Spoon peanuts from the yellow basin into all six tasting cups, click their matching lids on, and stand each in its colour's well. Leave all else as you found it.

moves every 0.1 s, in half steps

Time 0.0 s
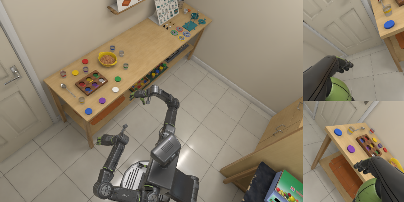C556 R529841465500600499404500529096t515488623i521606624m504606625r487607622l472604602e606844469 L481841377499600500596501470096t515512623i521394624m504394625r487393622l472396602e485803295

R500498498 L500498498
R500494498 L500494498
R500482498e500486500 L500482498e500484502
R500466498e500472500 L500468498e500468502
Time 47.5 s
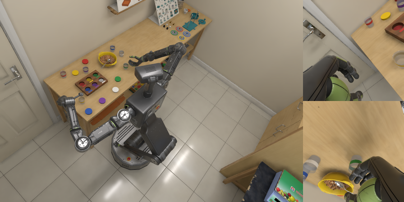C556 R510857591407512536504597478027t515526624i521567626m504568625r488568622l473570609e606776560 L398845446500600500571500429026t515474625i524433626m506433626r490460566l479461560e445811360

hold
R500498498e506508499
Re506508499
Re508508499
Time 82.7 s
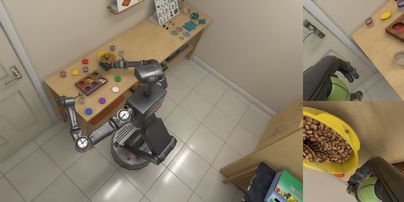C556 R442867578408490539483598486000t515541624i521552626m504553625r487549621l472550609e563844570 L397845446500600500571500429026t515474625i524433626m506433626r490460566l479461560e445811359

R503470496495502507500
R506462501482494496500
R507458505477492491500
R507456505475492491500
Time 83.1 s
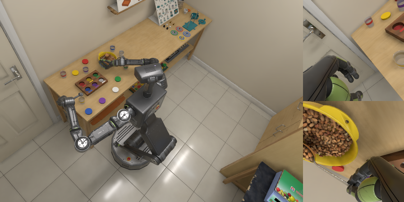C556 R442861578408492538483596479000t515541624i521552626m504553625r487549621l472550609e564839572 L397845446500600500571500429026t515474625i524433626m506433626r490460566l479461560e445811359

R505456507473490490500
R505458509473490488500
R502470502482488482500
R501482494495486475500e471458504
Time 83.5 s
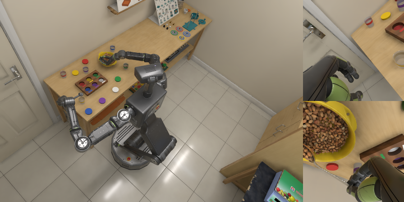C556 R443853579405509531495591459000t515541624i521552626m504553625r487549621l472550609e562830575 L397845446500600500571500429026t515474625i524433626m506433626r490460566l479461560e445811359

R499494490504484470500
R501500490508484471500
R502512486518494484500
R500520486528504502500
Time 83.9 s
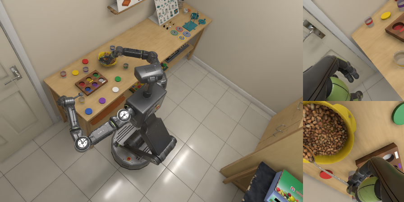C556 R442853577406525523515592464000t515541624i521552626m504553625r487549621l472550609e557824575 L397845446500600500571500429026t515474625i524433626m506433626r490460566l479461560e445811359

R500524486533508510500
R499524490532508514500
R497520492528506514500t503528487i498477488m500497498r500499500
R497516494523506509500
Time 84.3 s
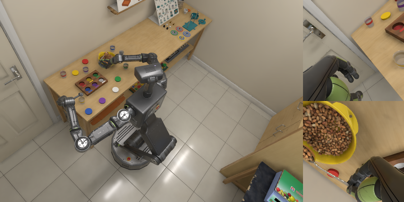C556 R442858574406511532507599486000t515541624i521552626m504553625r487549621l472550609e557828574 L397845446500600500571500429026t515474625i524433626m506433626r490460566l479461560e445811359

R500506498513504506500
hold
hold
hold
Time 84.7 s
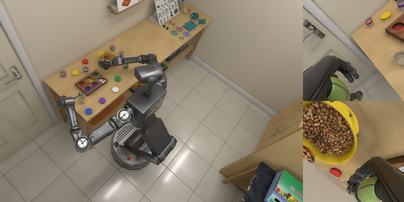C556 R441860574406505535503600494000t515541624i521552626m504553625r487549622l472550609e557830574 L397845446500600500571500429026t515474625i524433626m506433626r490460566l479461560e445811359

hold
hold
R502496500
hold
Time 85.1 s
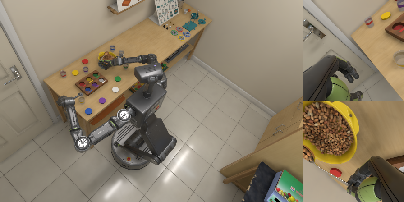C556 R441860574406505535503600494000t515541624i521552626m504553625r487549622l472550609e557830574 L397845446500600500571500429026t515474625i524433626m506433626r490460566l479461560e445811359

hold
hold
R502496500499502510500
R500496500497504520500
R498496500496508532500
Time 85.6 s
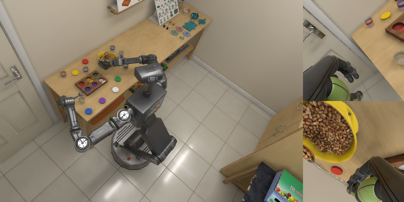C556 R441859574407499536496600493000t515541624i521552626m504553625r487549622l472550609e558832573 L397845446500600500571500429026t515474625i524433626m506433626r490460566l479461560e445811359

R498492500495510540500
R500490500491508539500
R504486503488504533500
R509476507476496511500
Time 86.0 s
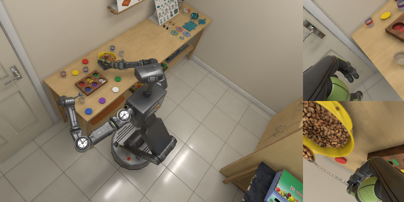C556 R441857574412478542470594486000t515541624i521552626m504553625r487549622l472550609e562842571 L397845446500600500571500429026t515474625i524433626m506433626r490460566l479461560e445811359

R515466512467486490500
R514462518466482481500m500497499r501497499
R512466520466484479500e508428517
R508474517473484476500e493456507
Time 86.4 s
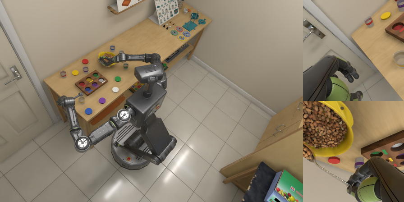C556 R443851578407497536482590461000t515541624i521552626m504553625r488549622l472550609e565827576 L397845446500600500571500429026t515474625i524433626m506433626r490460566l479461560e445811359

R501484508484480472500e480472501
R497496494499480466500
R496510485511480461500
R498516482517480460500
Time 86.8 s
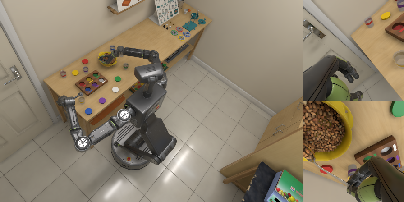C556 R442851577405522523510590458000t515541624i521552626m504553625r488549622l472550609e558821575 L397845446500600500571500429026t515474625i524433626m506433626r490460566l479461560e445811359

R502520484519482462500
R504520488523492479500
R505522493530502504500
R504522497531510522500
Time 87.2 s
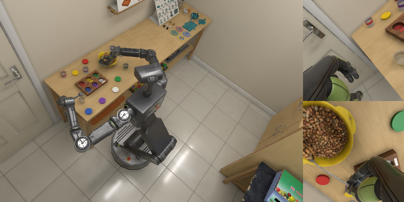C556 R442857574408532522526593475000t515541624i521552626m504552625r488548622l472550609e553819574 L397846446500600500571500429026t515474625i524433626m506433626r490460566l479461560e445811359

R502520500530512530500
R500514500525510527500
R500510502519508521500
R500504502512504514500
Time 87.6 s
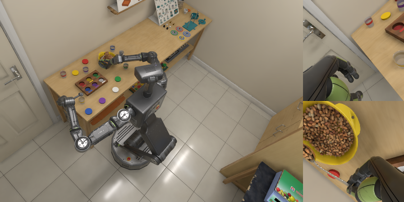C556 R442859575406511532508599490000t515541624i521552626m504552625r488548622l472550609e557825575 L397845446500600500571500429026t515474625i524433626m506433626r490460566l479461560e445811359

hold
hold
hold
hold
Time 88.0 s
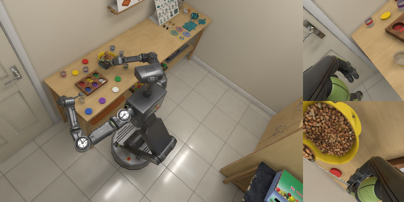C556 R442860575406506533504600494000t515541624i521552626m504552625r488548622l472550609e557826574 L397845446500600500571500429026t515474625i524433626m506433626r490460566l479461560e445811359

hold
hold
R499496522500508500500
R492496547500518500500
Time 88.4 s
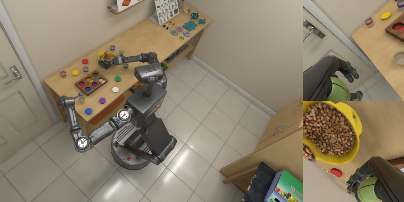C556 R441860577407506535504600494000t515541624i521552626m504552625r488548622l472550609e557826574 L397845446500600500571500429026t515474625i524433626m506433626r490460566l479461560e445811359

R487496569500526500500
R485496583500530500500
R484496589500534500500
R484496589502534500500
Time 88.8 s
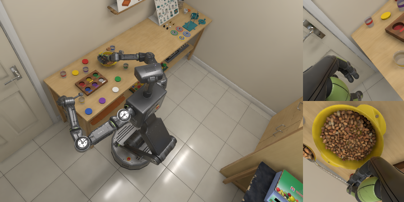C556 R438859592415506552503600493000t515541624i521552626m504552625r488548622l472550609e550826572 L397845446500600500571500429026t515474625i524433626m506433626r490460566l479461560e445811359

R482496588502534500500
R483496586500532500500
R486496573500528500500
R491496555500522500500
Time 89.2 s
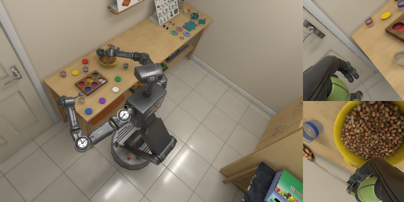C556 R434859613431506572501600493000t515541624i521552626m504552625r488548622l472550609e538825568 L397845446500600500571500429026t515474625i524433626m506433626r490460566l479461560e445811359

R496496530
hold
hold
R504498501
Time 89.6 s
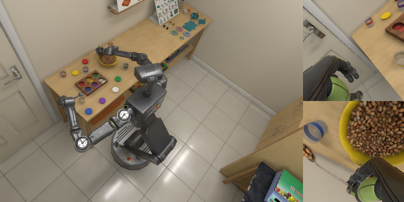C556 R433859617435506576501600493000t515541624i521552626m504552625r488548622l472550609e535825566 L397845446500600500571500429026t515474625i524433626m506433626r490460566l479461560e445811359

hold
hold
R504496501495500507500
R508492501488500515500
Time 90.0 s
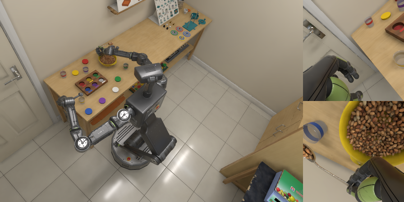C556 R433859617435506575500600493000t515541624i521552626m504552625r488548622l472550609e535825566 L397845446500600500571500429026t515474625i524433626m506433626r490460566l479461560e445811359

R512490504481500522500
R512488504477500525500
R515484508477500525500
R517476510478498525500
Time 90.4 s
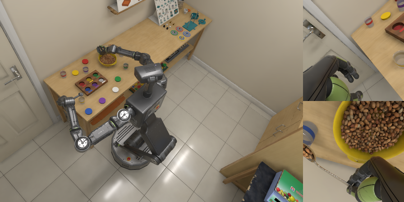C556 R435857618434507575482595476000t515541624i521552626m504552625r488548622l472550609e542827569 L397845446500600500571500429026t515474625i524433626m506433626r490460566l479461560e445811359

R519472513478498525500e536496515
R520470515478498525500
R520470517479500523500
R520472517479500523500
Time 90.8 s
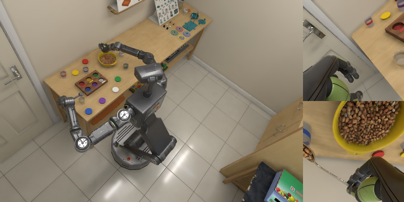C556 R439851621432506573465585461000t515541624i521552626m504552625r488548622l472550609e549826572 L397845446500600500571500429026t515474625i524433626m506433626r490460566l479461560e445811359

R522474517479500523500
R522474517481498522500
R522474517481498522500
R524476519479500523500
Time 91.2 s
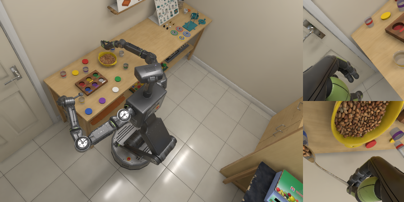C556 R443846625431506572452571448000t515541624i521552626m504552625r488549622l472550609e555828574 L397845446500600500571500429026t515474625i524433626m506433626r490460566l479461560e445811359

R527478522479500523500
R529476522478500525500
R531478524478500525500
R531480526478500525500
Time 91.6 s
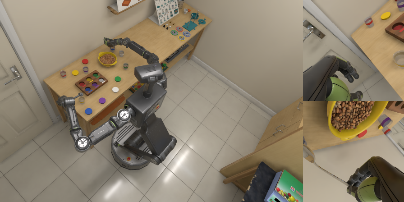C556 R449841630430506571441551438000t515541624i521552626m504552625r488549622l472550609e560831574 L397845446500600500571500429026t515474625i524433626m506433626r490460566l479461560e445811359

R533484527476498527500
R533486527476498527500
R527490524481500522500
R522492517486500516500
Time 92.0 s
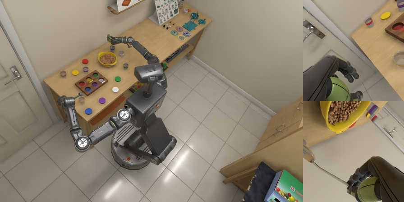C556 R455839636429505570434530431000t515541624i521552626m504553625r488549622l472550609e563836573 L397845446500600500571500429026t515474625i524433626m506433626r490460566l479461560e445811359

R513494508492500511500
hold
hold
R502498500
hold
